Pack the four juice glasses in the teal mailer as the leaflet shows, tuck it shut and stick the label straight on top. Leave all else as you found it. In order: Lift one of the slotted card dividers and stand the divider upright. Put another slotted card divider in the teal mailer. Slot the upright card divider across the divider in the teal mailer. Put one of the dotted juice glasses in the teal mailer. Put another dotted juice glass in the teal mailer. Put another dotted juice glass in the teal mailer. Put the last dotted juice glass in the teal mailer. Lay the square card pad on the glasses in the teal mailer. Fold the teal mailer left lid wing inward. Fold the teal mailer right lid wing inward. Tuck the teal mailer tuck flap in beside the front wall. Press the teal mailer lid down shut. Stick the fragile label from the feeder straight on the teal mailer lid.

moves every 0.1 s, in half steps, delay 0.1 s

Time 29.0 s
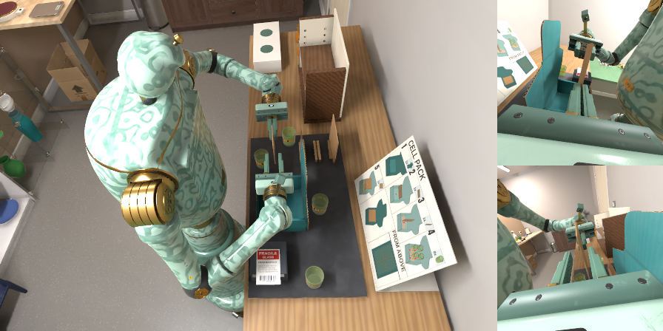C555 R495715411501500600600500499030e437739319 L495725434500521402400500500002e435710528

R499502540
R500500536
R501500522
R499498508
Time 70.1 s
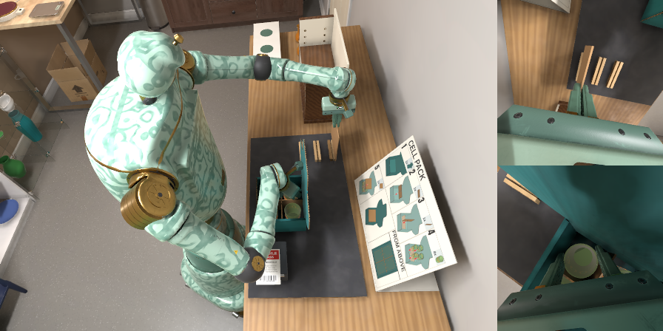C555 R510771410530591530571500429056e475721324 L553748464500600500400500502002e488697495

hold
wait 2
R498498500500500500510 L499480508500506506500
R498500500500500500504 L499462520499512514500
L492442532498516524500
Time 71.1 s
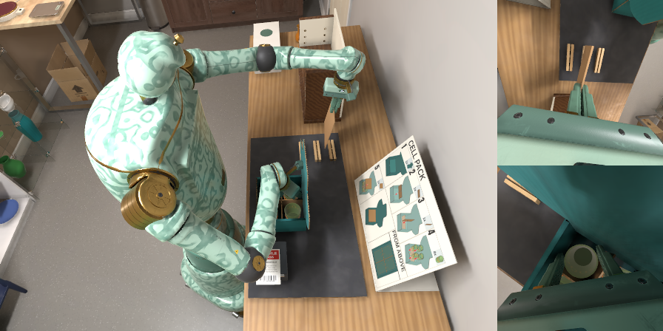C555 R511769410530591530571500429060e476721324 L548734471479598496403480510002e492686497

R486424497 L390494499480452527500
R480420477502494502500 L390502493482448525500
R475422452502486506466 L392502491482448523500
R475428430503478508500 L395502489482448523500
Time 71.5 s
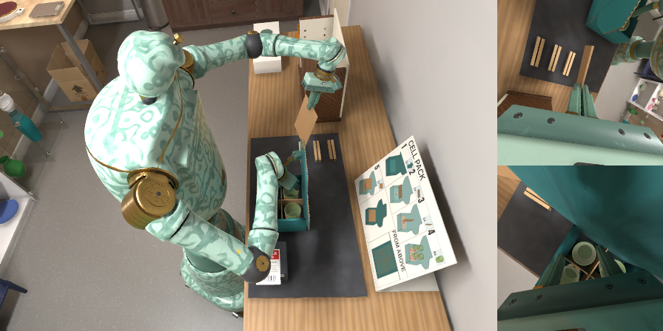C555 R508754408529590531572500431060e480715321 L527731472467591475409463483002e480686515

R476434416503474508500 L395502489480446523500
R478436410503472510500 L397500489480446523500
R482438409501472510500 L401502485480448523500
R494440407498472506500 L416510470478450525500
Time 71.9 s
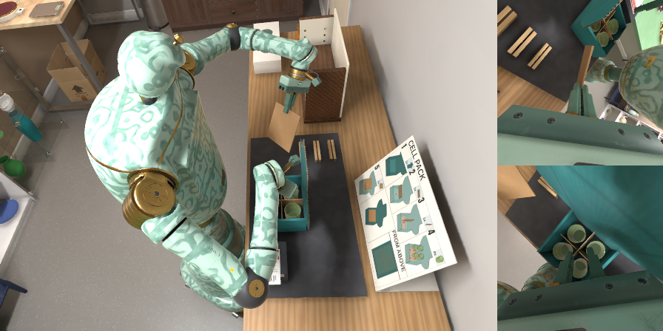C555 R503739392518591537583506444026e478704302 L505732469469582452427447457002e459686531

R512440407494474502500 L431518451474452526500
R538444408486478493500 L455528429472456526500
R562452416479482487500 L478534412470462524500
R581460431473482486500 L496540404468466522500
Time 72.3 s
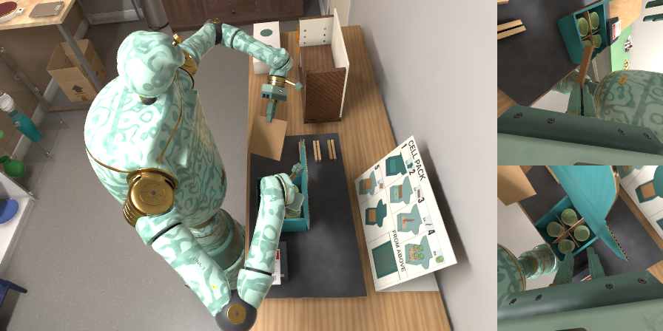C555 R505727372512593535592503460026e472691288 L491735459476567429455428447002e445685537

R596468448473480488500 L507542398469470520500
R602484481476478496500 L513540401471472520500
R606494505478474505500e571488575 L513540399471472520500
R603504523479472511500e578492597 L515540403471474518500
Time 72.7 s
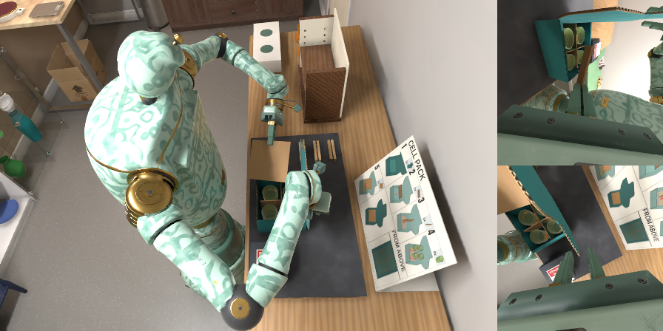C555 R524720362515597520596490474026e479684291 L492744438485546413478412457002e447698532

R596508533481472515500e571492607 L514538409473474518500
R582510532483476513500e559488604 L511532423477478514500
R562508526487480509500 L506524442483482511500
R537504515494488504500 L502514466
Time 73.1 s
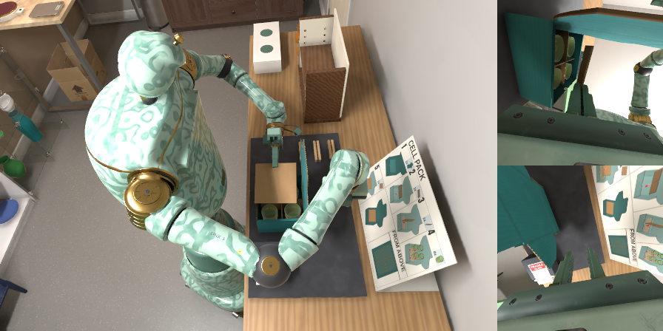C555 R544722368502600509600498495026e493682313 L495752420496527404496404473002e448714521

R516500505496496500500 L499506484496496502500
hold
R502500500
hold
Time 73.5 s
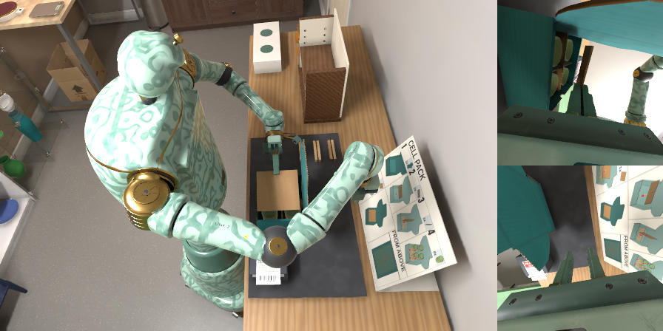C555 R549722370500600505600500500026e497681320 L495753415500522403500403478002e447718517

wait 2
R498500500
L500502498
L507516492500498502500
L513528487
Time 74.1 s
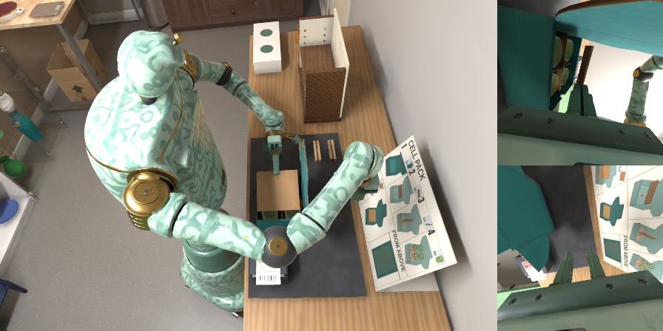C555 R550722370500600505600500500026e496681320 L495754415500522403500403478002e447719517

L511534487
L507530490502498500500
L500520494508500499500
L498510496516500499510
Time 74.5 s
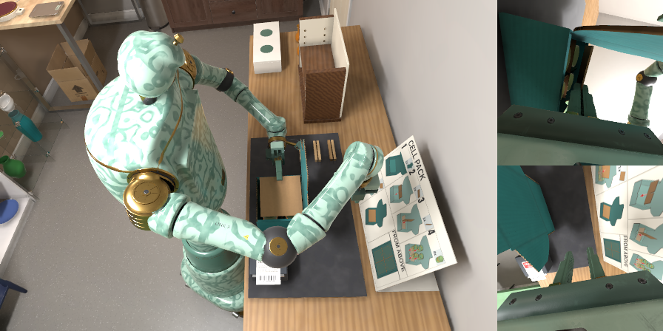C555 R550722370500600505600500500026e496681320 L497760412501522403501403478002e448722512

L500504498524500500500
L500504500530500500510
L500504500530500500500
L498506502530500500500
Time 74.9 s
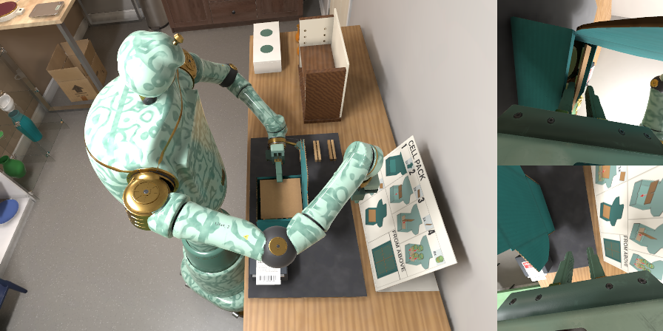C555 R550722370500600505600500500026e496681320 L497762412500537407500407463022e454717515

L498506502530500500500
L498504502530500500500
L499498508522500501500
L501492514512500501500
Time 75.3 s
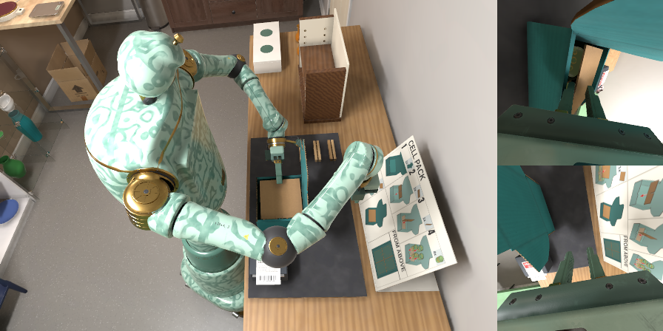C555 R550722370500600505600500500026e496681320 L497763412501557418500418443022e463709517

L499486520506500500500
L499482522
L497488514
L500496506
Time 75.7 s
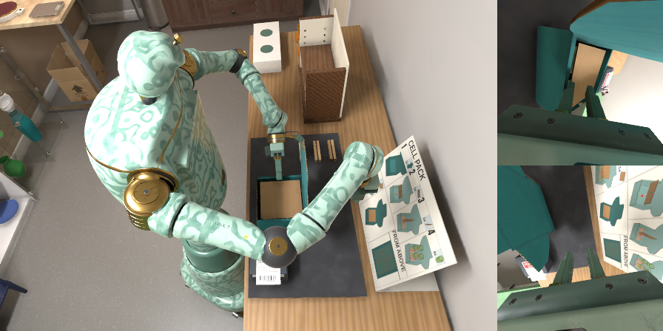C555 R550722370500600505600500500026e496681320 L497761416501562421501421438022e463705519

L500498500
hold
L498496502
L499480518504502500500
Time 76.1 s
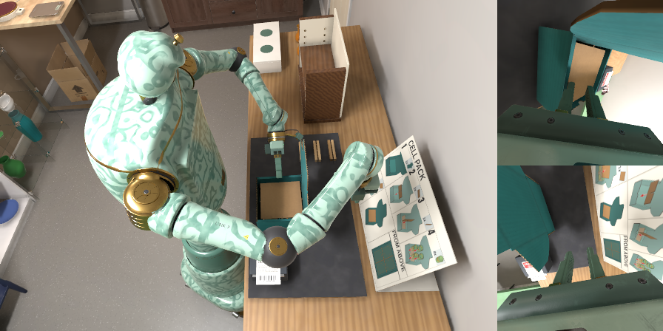C555 R550722370500600505600500500026e496681320 L497760417501562421501421438022e463705520

L498460536510502499500
L495444546514510495500
L493434542519520491504
L490430531523534488500
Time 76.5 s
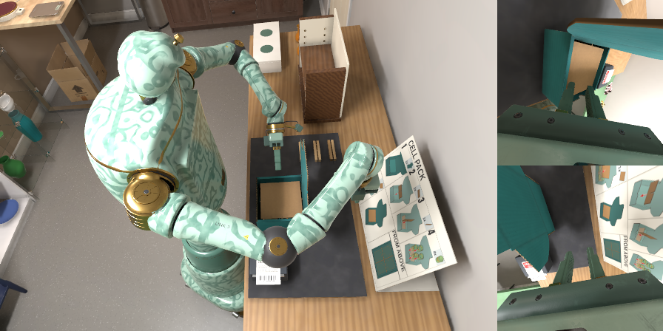C555 R550722370500600505600500500026e496681320 L497753423499566425498425434022e462698524

L489426521525544484500
L489426517527550480500
L493426518528552478500
L509434519528554478500
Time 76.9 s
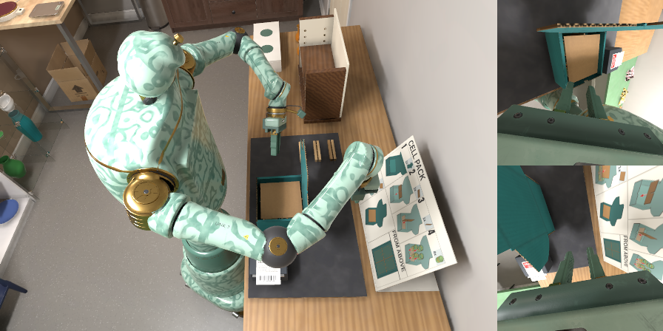C555 R550722370500600505600500500026e496681320 L495738429489579440470440426026e468687525

L529446516525554480500
L557462514524554478500
L577478511522554477500
L596488510520554477500
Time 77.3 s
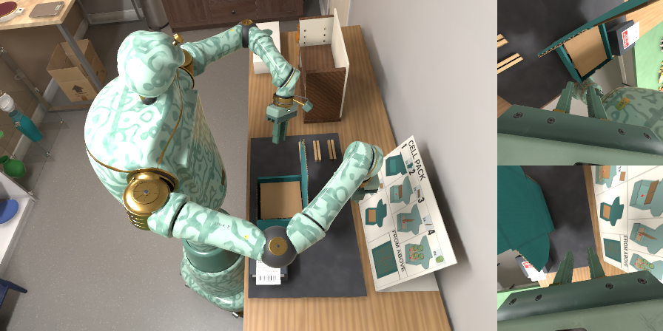C555 R550722370500600505600500500026e496681320 L502726433484591461434461436026e479678519

L608494509518554475500
L612498508518552475500
L614498508518552475500
L608498507518550475500
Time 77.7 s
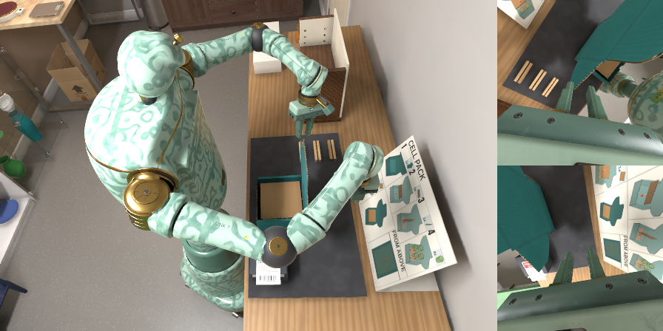C555 R550722370500600505600500500026e496681320 L524725435487597479409480463026e489674506

L594498506516544477500
L572498505511534483500
L550498503507522486500
L530498500505512490500
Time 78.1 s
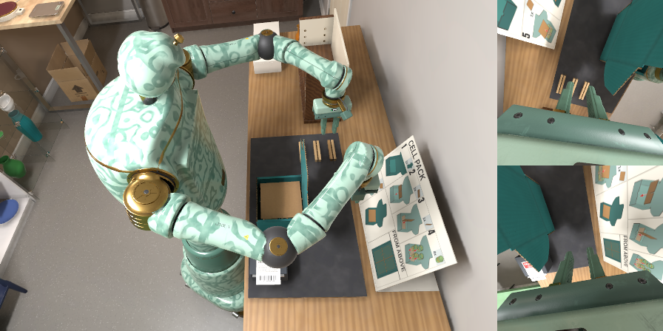C555 R550722370500600505600500500026e496681320 L543725437496600492400496493026e496674494

L514500499502506494500
hold
hold
hold
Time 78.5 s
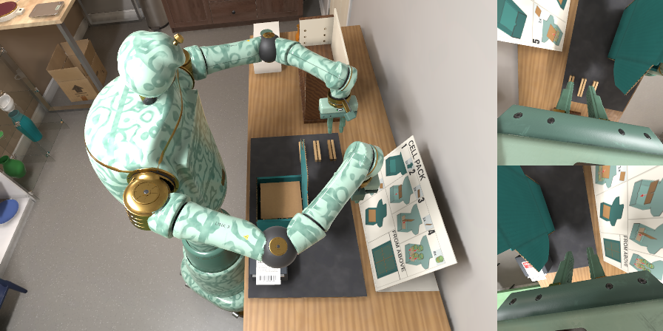C555 R550722370500600505600500500026e496681320 L548725437500600495400500499026e497674491

hold
hold
B496499500
B484498499
B469496499
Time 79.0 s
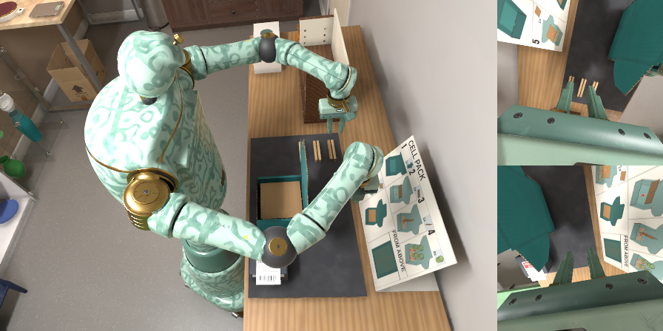C555 R549723370500600505600500500026e496681320 L547725437500600495400500499026e496674491

B456494499
B450492499
B451492498
B460494499
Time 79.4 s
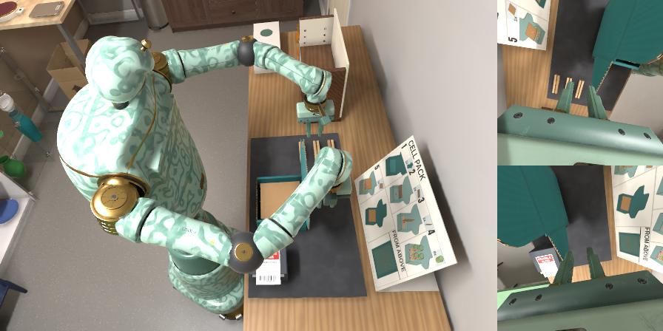C555 R529722366500600505600500500026e479681317 L527724433500600495400500499026e480674488

B473496499
hold
hold
hold
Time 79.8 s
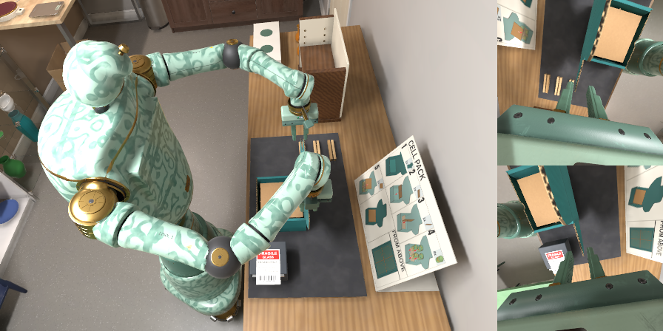C555 R520722365501600505600500499026e467681315 L518724432501600495400500499026e468674486

hold
hold
L496496500
hold
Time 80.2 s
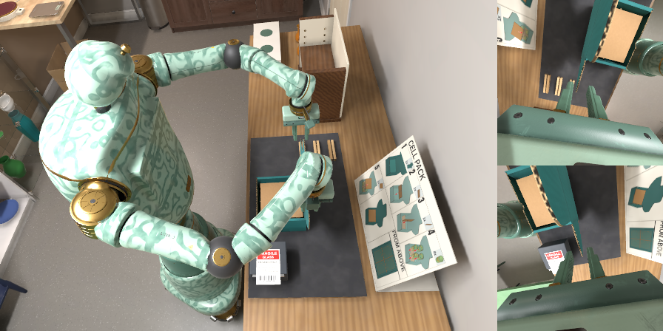C555 R520722365500600505600500499026e467681315 L518725432500600495400500499026e468674486

hold
hold
hold
R496518500 L500518504
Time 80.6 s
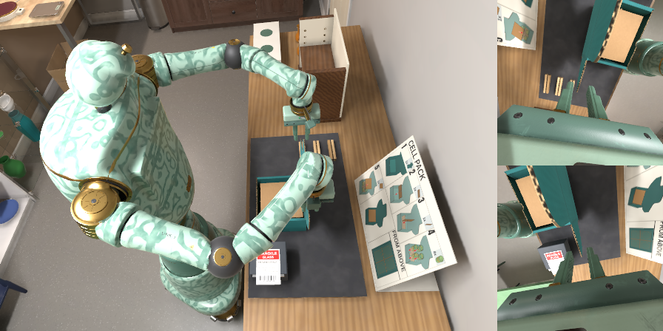C555 R520722365500600505600500499026e467681315 L519725432500600495400500499026e468674486

R498536500 L503538508500500502500
R500548498 L503548508
R500546500 L502548506500502502500
R496544502 L500546502
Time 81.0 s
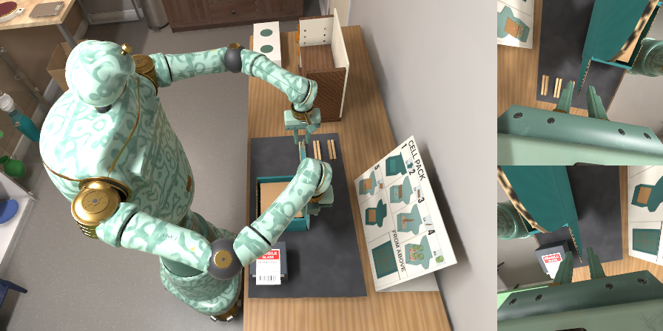C555 R520730365500600505600500499026e466685315 L519732433499600495400499500026e468678486

R496538502 L500540500
R498524500 L498524498
R500508500500500500474 L500508500500500500474
hold
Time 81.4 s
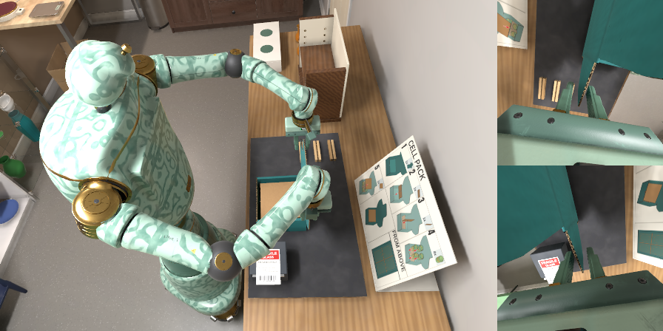C555 R520737365500600505600500499025e465689316 L519740433498600495400498500023e467683485

L498498500
hold
R498498502500502498500 L498498500500498498500
R494498502500510498500 L494498500500490498500
R490498501500520500500 L488498499500478500500
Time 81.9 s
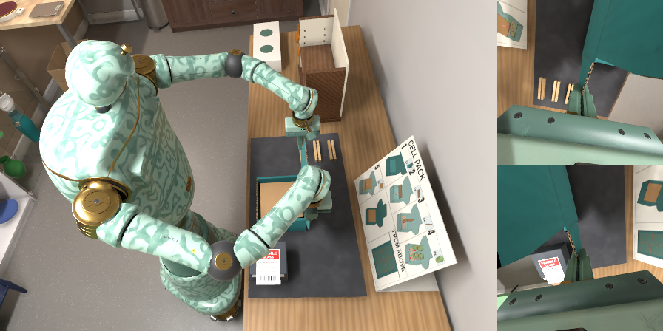C555 R520737365500600505600500499002e465689316 L519740433498600495400498500002e467683485

R484498503500532500500 L484498497500468500500
R480498505500540500500 L480498497500460500500
R478498506500546500500 L476498494500454500500
R477496508500550500500 L474498492500450500500
